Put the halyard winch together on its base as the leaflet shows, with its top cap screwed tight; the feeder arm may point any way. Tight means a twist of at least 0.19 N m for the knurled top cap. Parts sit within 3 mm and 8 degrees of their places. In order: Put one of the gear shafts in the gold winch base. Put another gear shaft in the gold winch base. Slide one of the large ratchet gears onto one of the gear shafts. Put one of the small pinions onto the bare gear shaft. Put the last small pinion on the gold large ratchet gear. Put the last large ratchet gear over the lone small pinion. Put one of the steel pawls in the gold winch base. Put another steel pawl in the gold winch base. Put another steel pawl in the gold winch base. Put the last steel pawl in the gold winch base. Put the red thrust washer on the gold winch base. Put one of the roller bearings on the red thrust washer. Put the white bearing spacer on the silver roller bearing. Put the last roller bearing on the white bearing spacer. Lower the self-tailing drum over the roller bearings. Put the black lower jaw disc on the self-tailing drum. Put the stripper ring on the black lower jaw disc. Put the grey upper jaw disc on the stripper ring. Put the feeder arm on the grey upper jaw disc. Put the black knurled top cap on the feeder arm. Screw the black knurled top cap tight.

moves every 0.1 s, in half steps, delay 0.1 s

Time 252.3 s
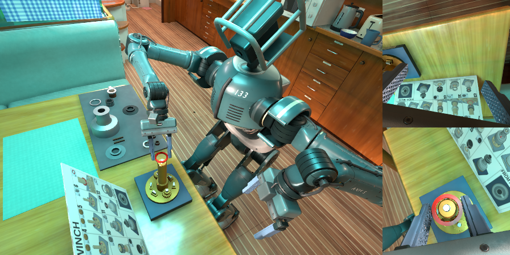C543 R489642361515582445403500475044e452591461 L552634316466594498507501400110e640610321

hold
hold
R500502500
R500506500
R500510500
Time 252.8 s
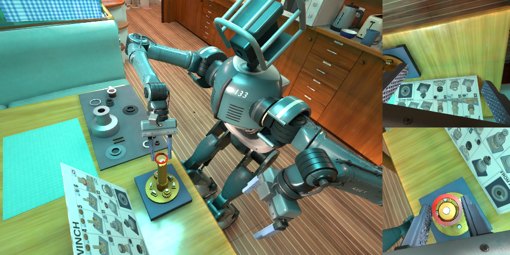C543 R489642361514582444403500476044e452591460 L552634316466594498507501400110e641610321

R500512500
R502512501
R502512501
R501510503
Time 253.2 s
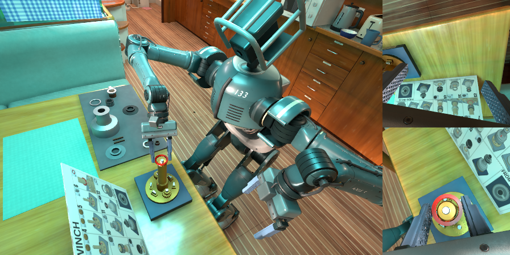C543 R489644361514582445403500476044e452592460 L552634316466594498507501400110e641610321

R500510500
R500512500
R500512500
R500510500
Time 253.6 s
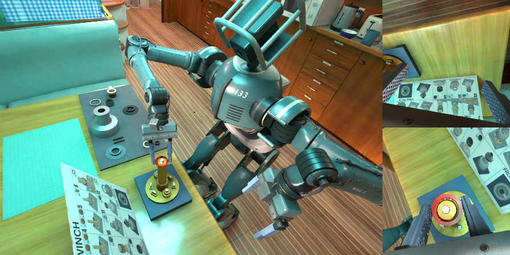C543 R489647361514582445403500475044e452593460 L552634316466594498507501400110e641610321

R498510499
R498510499
R498506499
hold
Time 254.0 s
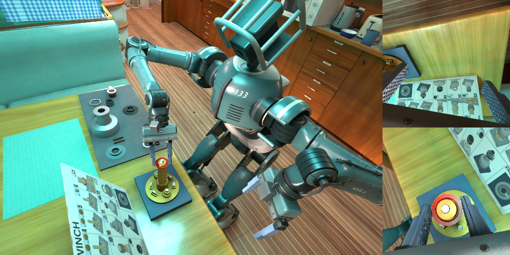C543 R489649361514582445403500475044e451594460 L552634316466594498507501400110e641610321

hold
R498510499
R498520499
R498534499
R498546499
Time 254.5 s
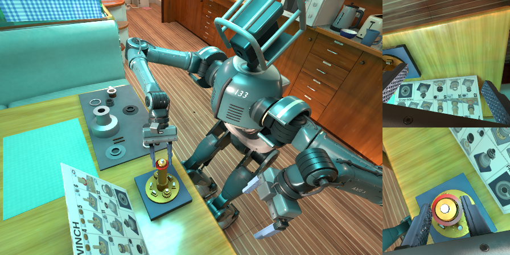C543 R489651361514582445403500475044e451595460 L552634316466594498507501400110e641610321

R497550501
R497550501e497516496
R498550499
R498552499
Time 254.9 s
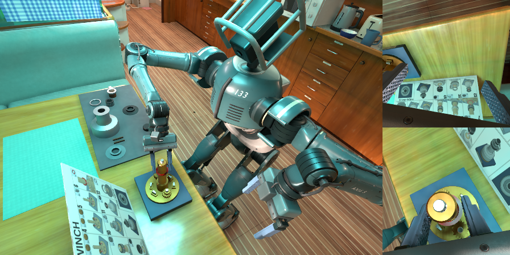C543 R489661361514582444403500475044e451599458 L552634316466594498507501400110e641610321

R496550498
R496548498
R496538500
R497526501
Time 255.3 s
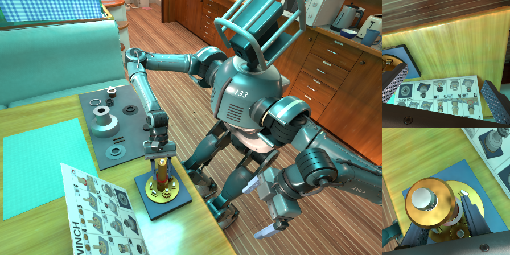C543 R489671361514582445403500475044e450605457 L552634316466594498507501400110e641610321

R497514501
R498506499500500500514
R498502499500500500513
R500502500
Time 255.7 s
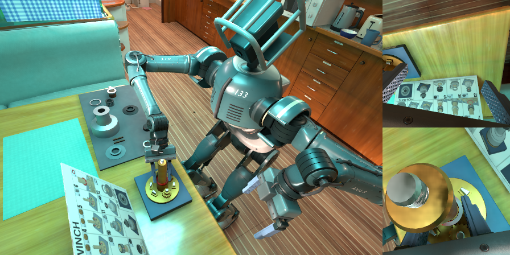C543 R489675361514582444403500476048e450607457 L552634316466594498507501400110e640610321

hold
R499496502
R497484510
R493468521
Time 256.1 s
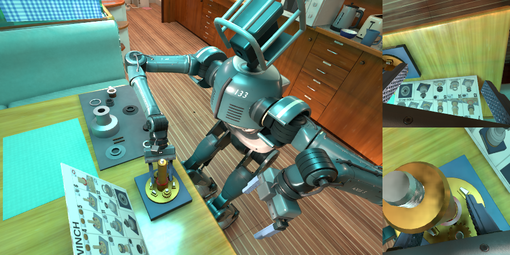C543 R489675361514582444403500475057e450607457 L552634316466594498507501400110e641610321

R483456539500502500500
R470450554500502500518e494464570
R446448573500504500500
R426452590500506500500
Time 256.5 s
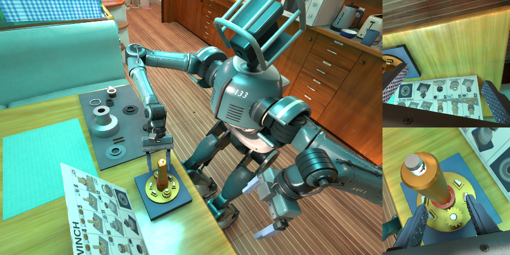C543 R485666369513582444403500477058e449602467 L552634316466594498507501400110e641610321

R415460597501506498500
R412464598501506498500
R410470599502506501500e531506619
R407474600502506501500e537510604
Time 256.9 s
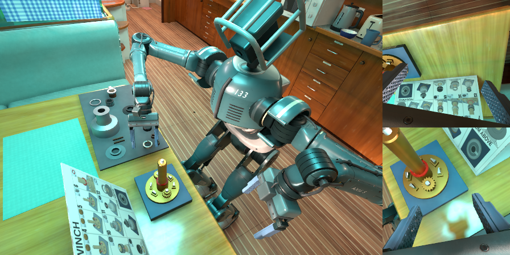C543 R468657389511582443402500481075e451601494 L552634316466594498507501400110e641610321

R404478600500506500500e541516595
R404482600500508500500
R404486600500508500500
R404490600503508499500
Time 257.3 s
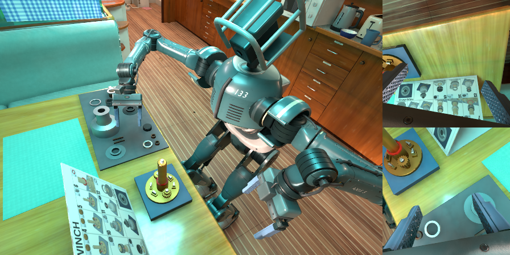C543 R448652410508582443401500486075e460604515 L552634316466594498507501400110e641610321

R403494600503508499500
R403498598500506500500
R404506600500506500500
R404512600502508501500
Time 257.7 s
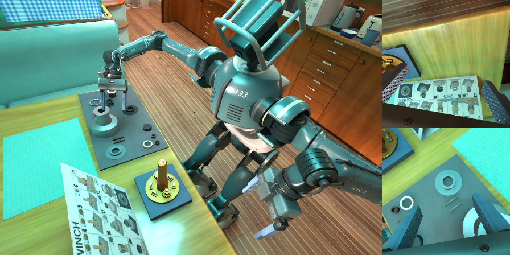C543 R427650432505582443400500491075e467608525 L552634316466594498507501400110e641610321

R403520598502508501500
R404532596500508500500e495500493
R412548591500508500500e486498483
R418564583502508501500
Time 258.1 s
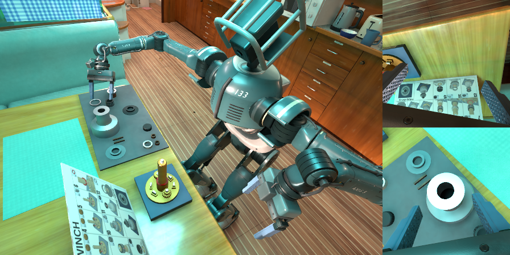C543 R406654453503582442400501497075e468609526 L552634316466594498507501400110e641610321

R432584566
R452596547502504501500
R473580524
R491556509
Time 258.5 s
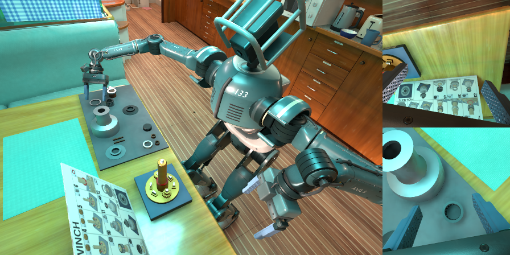C543 R391671468501582442400501500075e463612519 L552634316466594498507501400110e641610321

R497528501
hold
hold
hold
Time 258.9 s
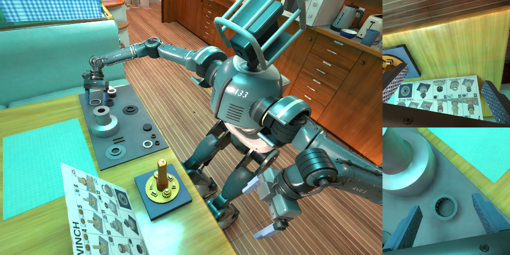C543 R390679469500582442400501501075e461614517 L552634316466594498507501400110e641610321

R503508499502500501482
R504516497
R507526495
R509532491
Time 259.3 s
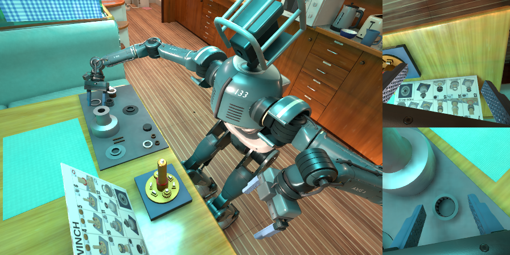C543 R391681468499582443400500501059e461615518 L552634316466594498507501400110e641610321

R507532492
R502528496
R500524500
R500520500
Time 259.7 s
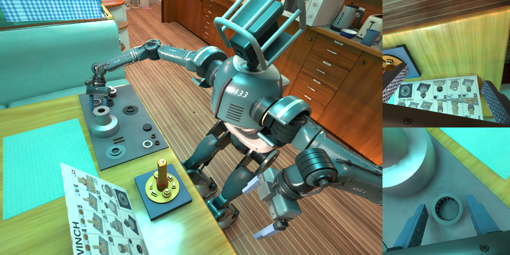C543 R392687467500582443400500501057e461617517 L552634316466594498507501400110e641610321

R500510500
R500502500499500502460
R500500500499500502460
R500500500500500500460
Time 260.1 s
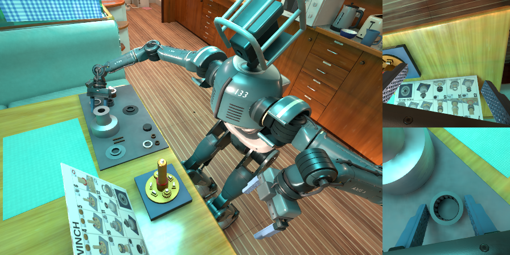C543 R392690467499582443400500501049e461618516 L552634316466594498507501400110e641610321

R498500499500500500460
R500500500500500500490
R500500500500500500490
R500500500500500500490
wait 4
R500482500
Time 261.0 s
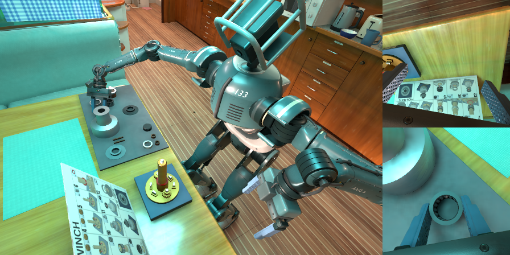C543 R392690467499582443400500501044e461618516 L552634316466594498507501400110e641610321

R500458500
R500422500
R504396497
R517382482e518462526 Le499500502
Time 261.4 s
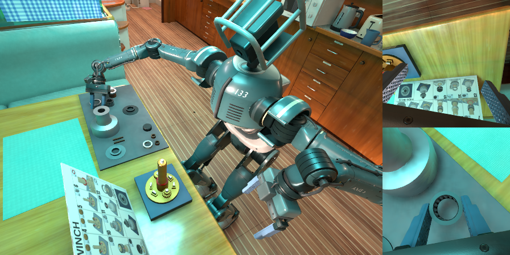C543 R392681467499582443400499501044e462615519 L552634316466594498507501400110e641610321

R533384464499498497500
R552396442499496497500
R567414427498494499500
R575426416500492500500
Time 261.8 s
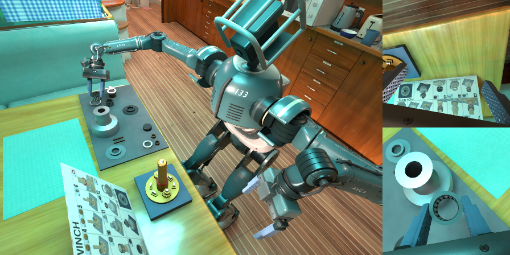C543 R399656460500582443400500500044e466608524 L552634316466594498507501400110e641610321

R580432412500492500500
R582442408498494499500
R586450405498494499500
R587454404498492499500e485478478
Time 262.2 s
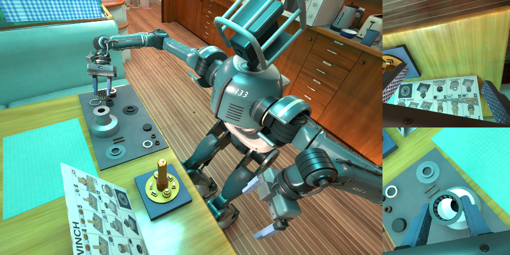C543 R416642441502582443400499495044e467606525 L552634316466594498507501400110e641610321

R587458404499492497500e479470468
R588462402499492497500e475470462
R588468402500492500500e472466451
R588472402500494500500
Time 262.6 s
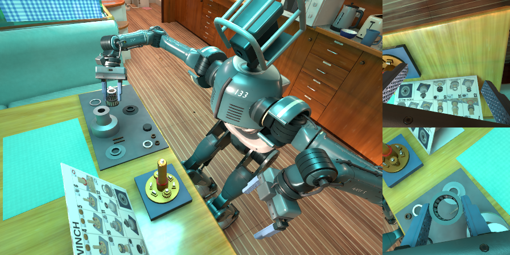C543 R435633420506582443401500490044e463601519 L552634316466594498507501400110e640610321

R590474401498494499500
R591478399498492499500
R591484399498492499500
R591490399500492500500e481456405
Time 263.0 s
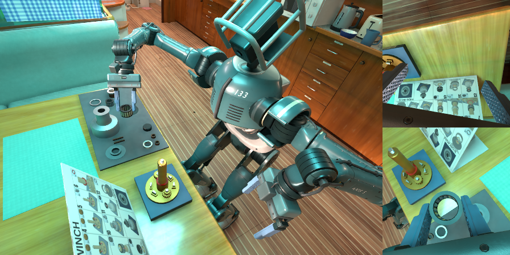C543 R454627399509582444401500485044e457593504 L552634316466594498507501400110e640610320

R590496401500494500500e488456400
R589504398497494501500e495462392
R589516400497492501500e499472388
R578534411498494499500e504484397
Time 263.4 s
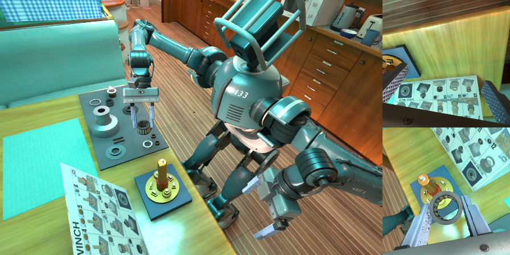C543 R474627377511582444402500480044e454584482 L552634316466594498507500400110e640610320

R565550426498496499500
R539552453500496500500
R519544478
R503526495
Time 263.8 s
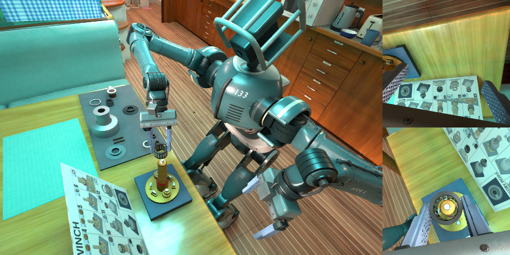C543 R489636362514582445403500475044e455582463 L552634316466594498507501400110e640610321

hold
hold
hold
hold
R498504499
